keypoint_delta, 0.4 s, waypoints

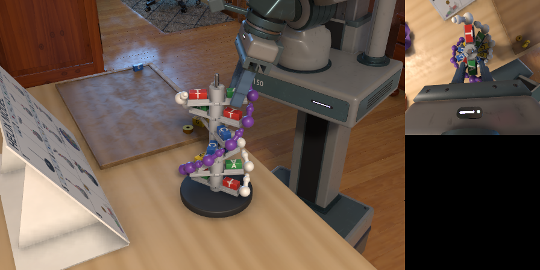R 56 367 715, -32 95 -2, -6 0 100, 33. Camera 598, -1 54 84, 100 1 0

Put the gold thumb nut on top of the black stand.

R501478502498500495498501505
